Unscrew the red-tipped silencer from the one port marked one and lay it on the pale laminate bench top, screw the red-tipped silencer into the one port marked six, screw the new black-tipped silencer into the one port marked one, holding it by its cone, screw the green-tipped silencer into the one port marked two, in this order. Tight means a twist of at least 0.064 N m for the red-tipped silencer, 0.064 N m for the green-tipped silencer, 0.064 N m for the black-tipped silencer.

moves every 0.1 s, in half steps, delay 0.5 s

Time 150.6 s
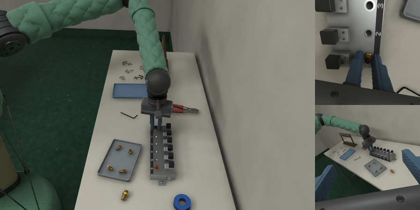C539 R413586315564519574574509433110e314684280 L506683439501600500402501518016e471589555

L496494501500542500500
L496494501500564500500e508488488
L496494501500582500500
L496494501500596500500
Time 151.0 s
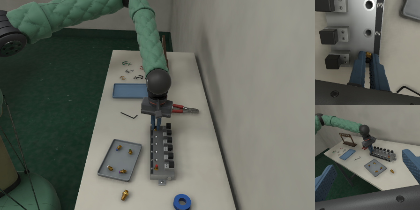C539 R413586315564519574574509433110e314684280 L506683439500600500402500519009e471589555

L496494501500604500500
L496494501500608500500
L496494501500606500500e508490488
L496494501500606500500
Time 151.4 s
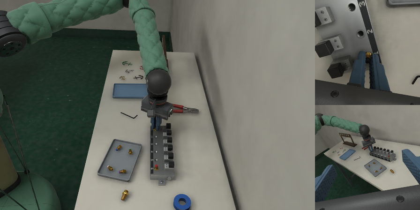C539 R413586315564519574574509433110e314684280 L506683439500600500416500555009e471589555

L495496503500606500500
L495496503500608500500
L495496503500606500500
L497496503500606502500e509484486
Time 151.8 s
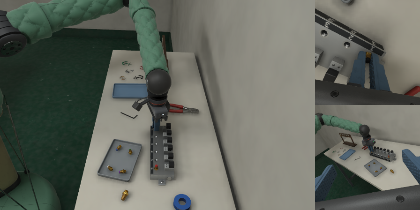C539 R413586315564519574574509433110e314684280 L507683439500600500479500598009e471588554

L497496503500606502500
L497496503502604500500
L497496503502608498500
L497496503500606500500e508488488
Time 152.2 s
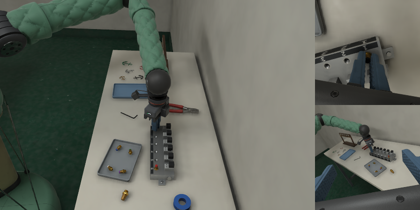C539 R413586315564519574574509433110e314684280 L507683439501600500548500588009e471589555

L497496505500606500500
L497496505500608500500
L497496505502606500500
L497496503502606498500e510484481
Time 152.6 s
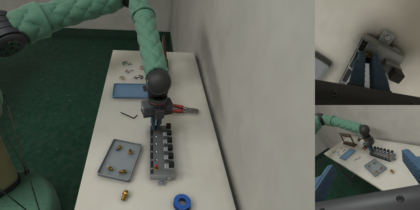C539 R413586315564519574574509433110e314684280 L506683439500600500599500516009e471589554

L498496502500604498500
L499496504500606500500
L498496502500606500500
L498496502500606498500
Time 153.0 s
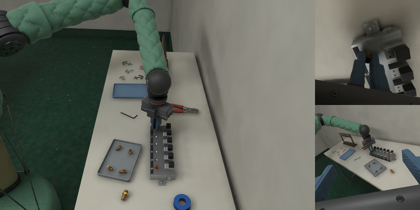C539 R413586315564519574574509433110e314684280 L506683439499600499586500449009e471589555

L498496502500606498500e509488484
L498496502500606500500
L498496502500608500500
L498496502500584498500
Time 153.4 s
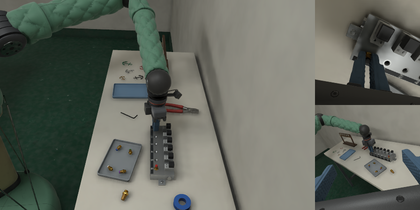C539 R413586315564519574574509433110e315684280 L506683439499600500512500401009e471589555

L498496502500544498500
hold
hold
L498496500500500500510
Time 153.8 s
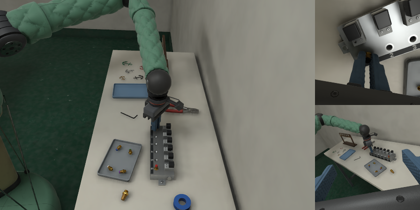C539 R413586315564519574574509433110e314684280 L506683439499600500437499423009e471589554

L498496500500500500507
hold
hold
L497496503500498500500
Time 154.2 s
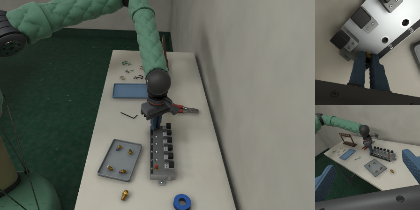C539 R413586315564519574574509433110e314684280 L506683439500600500417500444009e471588554

L497496503500486500500
L497496503500472500500e508490488
L496496501500450500500
L496496501500430500500
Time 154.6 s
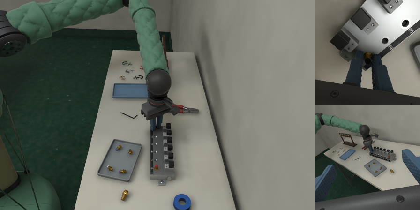C539 R413586315564519574574509433110e314684280 L506684439500600500417500444016e471588554

L498494500500410500500e509486484
L498494502502398500500
L497496503502394500500
L496496501500392498500e509486484
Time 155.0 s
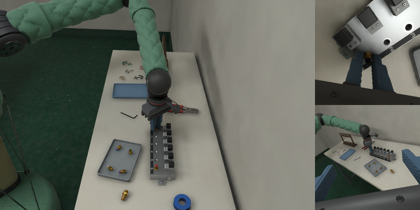C539 R413586315564519574574509433110e314684280 L506684439499600500426499432016e471589555

L498496500500392498500
L498496502500392500500
L497496503500392500500e509486484
L496496501500394500500
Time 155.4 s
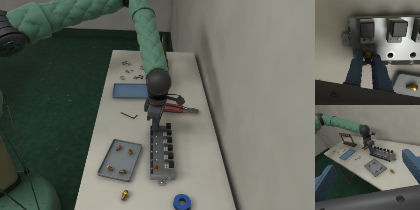C539 R413586315564519574574509433110e314684280 L506683439499600500487500401016e471589554

L496496501500392500500
L498494502500390500500e509484484
L497496503500392500500
L497496503500392500500
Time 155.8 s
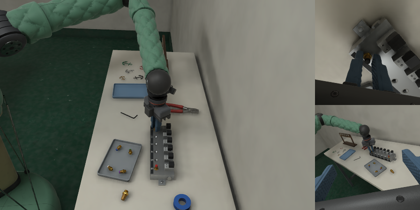C539 R413586315564519574574509433110e314684280 L507683439500600500564500424016e471588554

L496496501500394500500e509486486
L496496501500392500500
L498496502500392500500
L498496502500390500500
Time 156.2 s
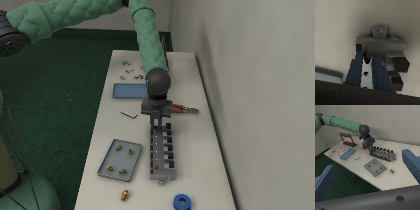C539 R413586315564519574574509433110e314684280 L506683439500600500600500496016e471589554

L496496501500390500500e508490488
L496494501500394500500
L498496502500394500500
L498496502500392500500
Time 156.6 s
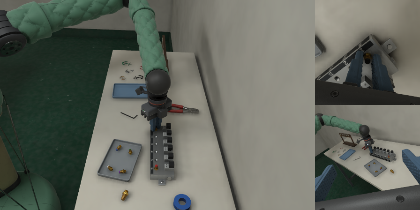C539 R413586315564519574574509433110e314684280 L506683439500600500572500570016e471589554

L496496501500392500500
L496496501500390500500e508488488
L498496500500392498500
L498496502500390498500
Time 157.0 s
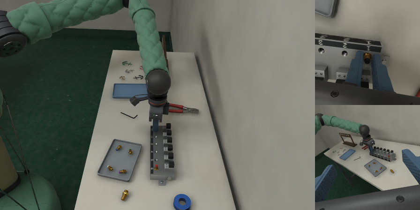C539 R413586315564519574574509433110e314684280 L506683439500600500507500600016e471589555

L497496503500394500500
L496496501500424500500
L498494500500468500500
hold
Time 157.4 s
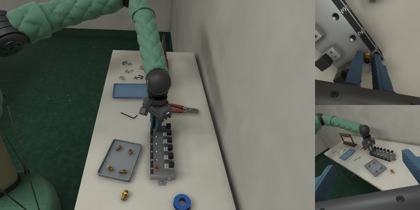C539 R413586315564519574574509433110e314684280 L506683439500600500424500565016e471589554

hold
L497496503500500498484
L497496503500502498500
L496496501500514500500
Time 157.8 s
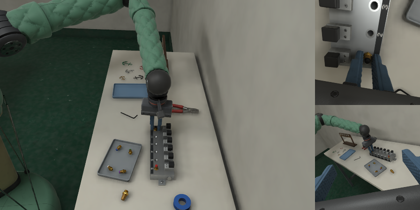C539 R413586315564519574574509433110e314684280 L506684439500600500400500507016e471588554

L496496501500530500500e508488488
L496496501500550500500
L496496501500570500500
L496496501500590500500
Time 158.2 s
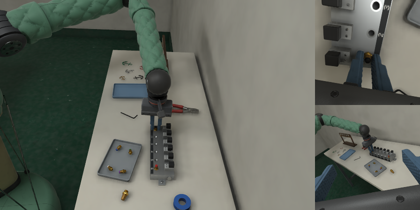C539 R413586315564519574574509433110e314684280 L506683439500600500400500506009e471589555

L496496501500602500500e508486488
L496496501500606500500
L496496501500608500500
L496496501500608500500
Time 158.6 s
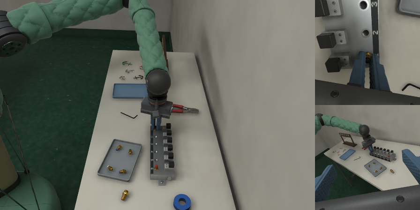C539 R413586315564519574574509433110e314684280 L506683439500600500406500535009e471589555

L497496503500610500500e509486484
L497496503500610500500
L497496503500608500500e509484484
L497496503502610500500
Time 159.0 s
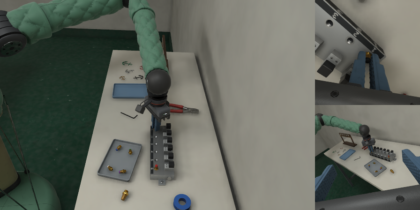C539 R413586315564519574574509433110e314684280 L507683439500600500457500590009e471589555

L497496503502606500500e509484486
L497496503500608500500
L497496503500608500500
L497496503500610498500
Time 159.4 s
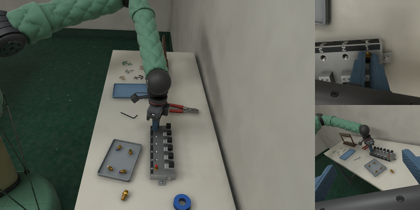C539 R413586315564519574574509433110e314684280 L507683439500600499538501593009e471589555

L497496503502608498500
L497496503502610500500e511486483
L497496503502608500500
L497496505500608500500
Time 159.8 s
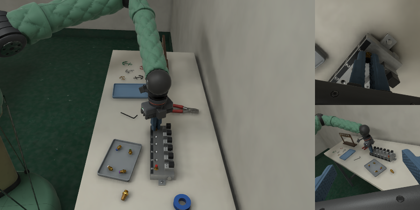C539 R413586315564519574574509433110e314684280 L506683439500600499594500535009e471589555

L497496505500608500500
L498496502500606500500
L498496502502604498500
L498496502500588498500
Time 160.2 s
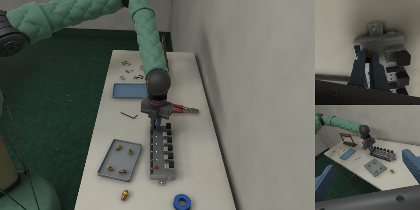C539 R413586315564519574574509433110e314684280 L506683439500600500589500455009e471589554

L498496502500568500500e508490488
L498496502500546500500
L498496502500532498500
L498496502500524498500
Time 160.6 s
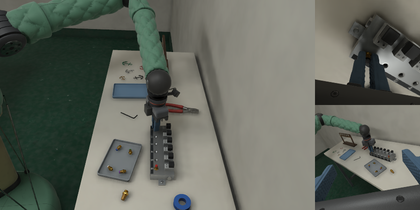C539 R413586315564519574574509433110e314684280 L506684439499600500528500404009e471589554

L498496502500520500500
L498496502500510500500
hold
hold
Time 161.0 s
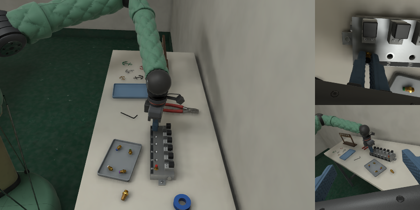C539 R413586315564519574574509433110e314684280 L506684439500600500482500402009e471589555

L498496502502528498500
L498496502502556498500
L497496503500564500500
L497496503500560500500
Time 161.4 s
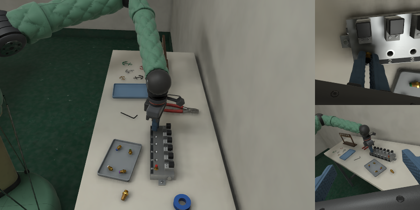C539 R413586315564519574574509433110e314684280 L506684439500600499470499405009e471589555

L497498503500538500500
L497498503500512500500
hold
hold
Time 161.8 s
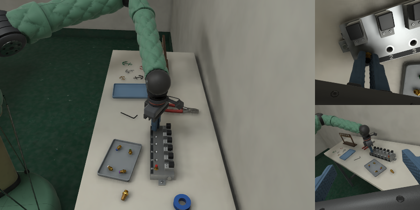C539 R413586315564519574574509433110e314684280 L506684439500600500451500413009e471588554

L497498503502500500513
hold
L497498503500500500500
hold
